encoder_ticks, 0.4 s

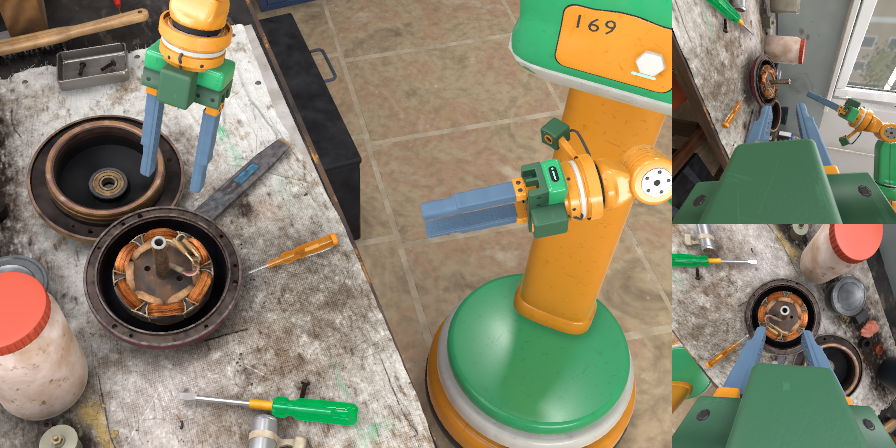R joints -36 127 28 75 113 -64 -6, 456 -383 212, 36 -12 -93, 18 -97 19, 45. L joints 29 26 -63 125 9 -36 129, 362 -117 167, 52 -83 -19, 24 -7 97, 30. Torso joints 721. Camera 907 64 856, -55 -31 -77, -45 89 -3
1636,3496,2365,2904,3330,1316,1984,45,2378,2342,1332,3470,2156,1638,3510,30,721

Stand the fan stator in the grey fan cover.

done
